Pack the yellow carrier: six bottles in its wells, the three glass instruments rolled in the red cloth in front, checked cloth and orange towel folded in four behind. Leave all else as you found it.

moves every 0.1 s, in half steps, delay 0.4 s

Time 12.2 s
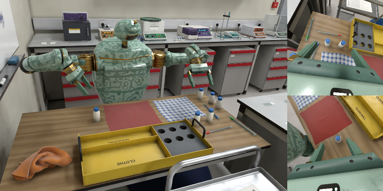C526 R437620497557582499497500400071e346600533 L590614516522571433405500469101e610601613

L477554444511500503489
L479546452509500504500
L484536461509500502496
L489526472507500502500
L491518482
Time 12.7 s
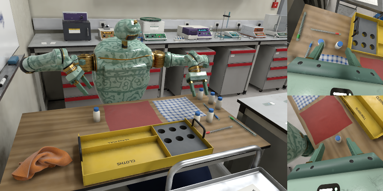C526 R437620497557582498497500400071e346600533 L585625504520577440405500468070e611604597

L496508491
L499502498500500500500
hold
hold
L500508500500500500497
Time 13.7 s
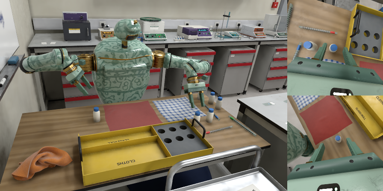C526 R437620497557582499497500400071e346600533 L581636494518582446405500468047e609607584

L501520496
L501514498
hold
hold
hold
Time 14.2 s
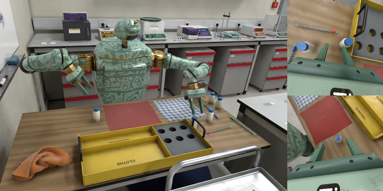C526 R437620497557582499497500400071e346600533 L582645492518582446405500468043e608611584

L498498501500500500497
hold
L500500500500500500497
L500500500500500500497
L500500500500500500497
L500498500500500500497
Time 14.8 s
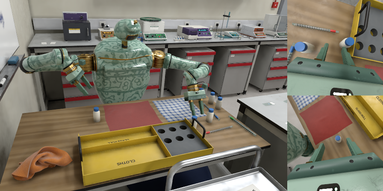C526 R437620497557582499497500400071e346600533 L582646491518582446405500468042e608612584

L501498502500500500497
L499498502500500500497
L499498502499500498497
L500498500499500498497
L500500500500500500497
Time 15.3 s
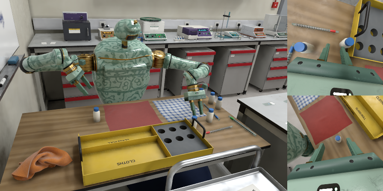C526 R437620497557582499497500400071e346600533 L582646491518582446405500468034e608612584

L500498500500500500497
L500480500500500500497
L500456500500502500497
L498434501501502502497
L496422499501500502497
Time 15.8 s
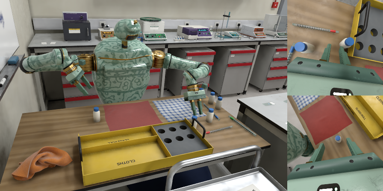C526 R437620497557582499497500400071e346600533 L582646491519582446405500468027e608612584

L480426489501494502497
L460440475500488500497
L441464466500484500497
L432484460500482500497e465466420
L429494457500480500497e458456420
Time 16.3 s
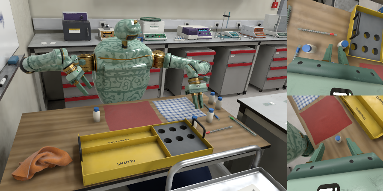C526 R437620497557582499497500400071e346600533 L582634491518582446405500469019e608607582

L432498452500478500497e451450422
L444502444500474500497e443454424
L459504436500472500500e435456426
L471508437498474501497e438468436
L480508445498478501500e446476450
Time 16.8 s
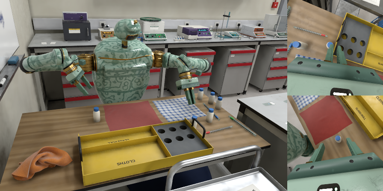C526 R437620497557582498497500400071e346600533 L567625482525582449410500455012e600598563

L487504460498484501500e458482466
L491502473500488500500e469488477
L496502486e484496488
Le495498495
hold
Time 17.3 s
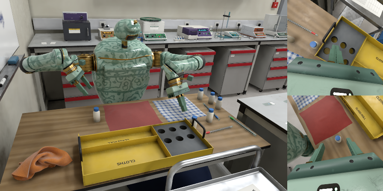C526 R437620497557582499497500400071e346600533 L556627467536582456423500436000e585588545

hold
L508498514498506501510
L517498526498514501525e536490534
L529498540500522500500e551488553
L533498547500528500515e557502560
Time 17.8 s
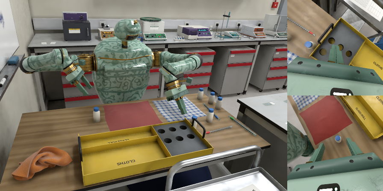C526 R437620497557582499497500400071e346600533 L555627463539582458427500432000e580586542

L535498553500530500500
L536502552500528500508
L539510546500526500500
L539522537500526500500
L538530525500520500500
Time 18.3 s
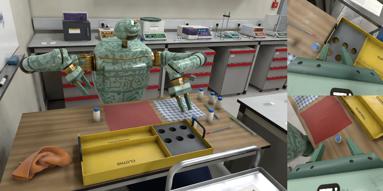C526 R437620497558582499497500400071e346600533 L560627470532582453418500443040e590585552

L533534514500514500497
L524528506500508500500
L518520504500506500500
hold
L502502501
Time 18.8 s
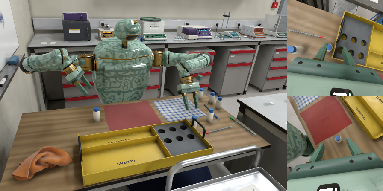C526 R437620497557582499497500400071e346600533 L570631481520582446407500464048e603592569

hold
hold
hold
hold
L500508500
L501518498500500500497
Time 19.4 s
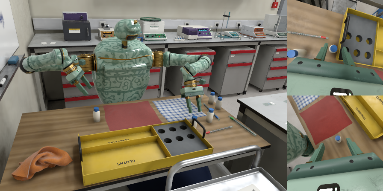C526 R437620497557582499497500400071e346600533 L574636481518582445405500469045e605595573

L501528498
L501534496
L501532498
L501526498
L501518498
L499512498
L500506500500500500497
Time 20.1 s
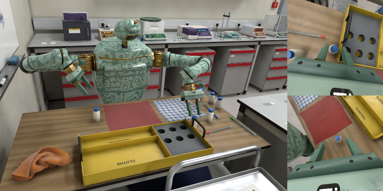C526 R437620497557582499497500400071e346600533 L575641481518582445405500469042e605597572

hold
hold
hold
hold
hold
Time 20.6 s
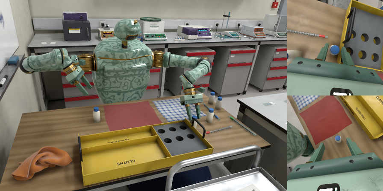C526 R437620497557582499497500400071e346600533 L575646480518582445405500469039e605600571

L500498500500500500497
hold
L499498502500500500497
L499498502
L501498502500500500497
hold
L500500500500500500497
hold
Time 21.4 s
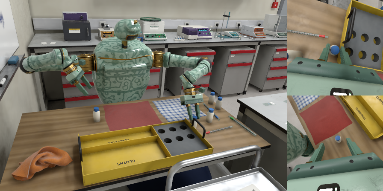C526 R437620497557582499497500400071e346600533 L575646480518582445405500469033e605600571

L498500501500500500497
hold
L501500502500500500497
L501500502500500500497
L500500500500500500497
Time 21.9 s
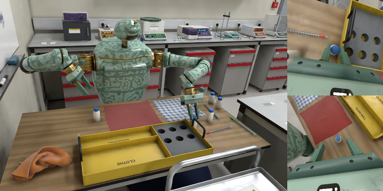C526 R437620497557582499497500400071e346600533 L575646480518582445405500469027e605600571

L500500500500500500497
L500500500500500500497
L501500502500500500497
hold
L500488500500500500497
L500468500
L498442501
L498422501
L486424495500494500500
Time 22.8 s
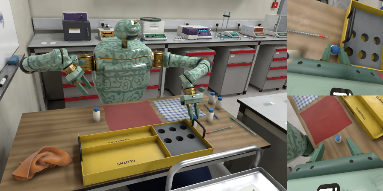C526 R437620497557582499497500400071e346600533 L575646480518582446405500469026e605600571

L468444490500484500500e479458466
L452468484500476500500
L443484480500470500497
L446496477500468500500
L459502471499466498500
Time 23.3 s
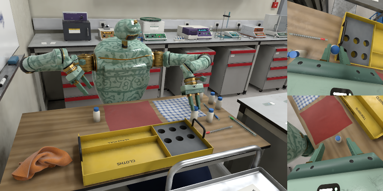C526 R437620497557582498497500400071e346600533 L573630479520582446406500466026e604593570

L477506467499466498500
L492508463500468500500
L501508463500468500500
L503510462500468500500
L499508465500470500500e451490461
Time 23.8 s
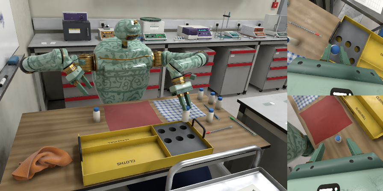C526 R437620497557582498497500400071e346600533 L561628473534582454419500441026e592586554

L501506471500474500500e455484470
L500502477500480500500e463490477
L500502485498486501500e477502483
L500502492498492499500
L501500496499496498497
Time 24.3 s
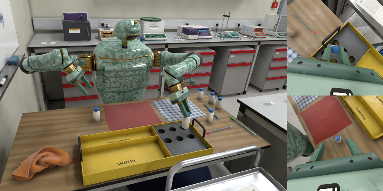C526 R437620497557582498497500400071e346600533 L561630463546582466440500420026e580584542

L500500500500500500500
hold
L501498502
hold
hold
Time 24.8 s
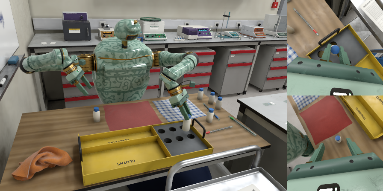C526 R437620497557582499497500400071e346600533 L561631460549582470448500415026e573584537

L508502498
L518508491
L528514487
L529516484
L524516488500498500500
L514516492
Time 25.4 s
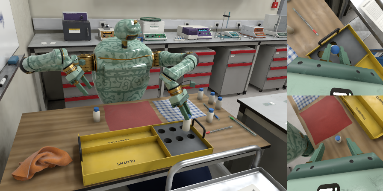C526 R437620497557582499497500400071e346600533 L561631459549582469447500415026e574584538

L505514497
L502510499
L501506502
L501502502
hold
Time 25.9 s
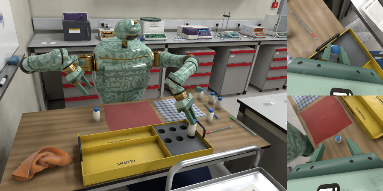C526 R437620497557582499497500400071e346600533 L567636456549582470448500415026e574588537

hold
L500500500
L500506500
L499510502500502500497
L499510502
L501508502
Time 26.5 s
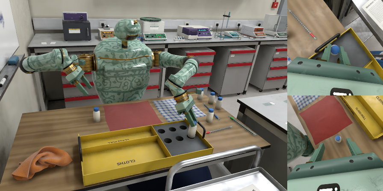C526 R437620497557582499497500400071e346600533 L568637456549582470448500415026e574589537

L501510502
L501510502
L501510502
L500510500
L500510500
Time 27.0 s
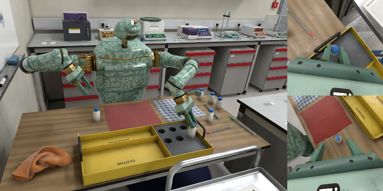C526 R437620497557582499497500400071e346600533 L568640456549582470447500415026e575590537

L501510502
L501510502
L501510502
L501508502
L501510502
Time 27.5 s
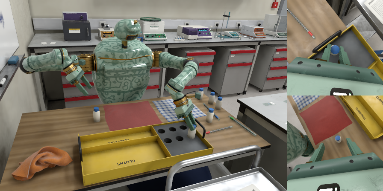C526 R437620497557582499497500400071e346600533 L568643455549582470447500415026e575592537

L500500500
L500500500502500501497
hold
L501500502
hold
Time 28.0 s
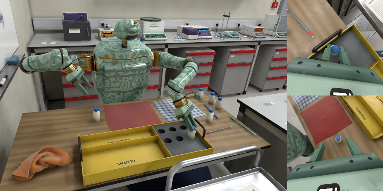C526 R437620497557582498497500400071e346600533 L568644456549581469447500415026e575593537

hold
L501500502500500500511
hold
hold
hold
hold
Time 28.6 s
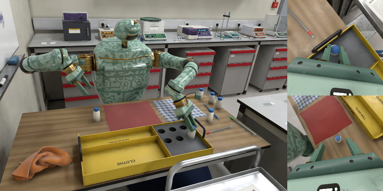C526 R437620497557582499497500400071e346600533 L568644455549582470447500415027e575593536

hold
L497476503
L495454505500500500503
L497434513
L504426524500504500500
L517442541500514500500
L530468552500526500500
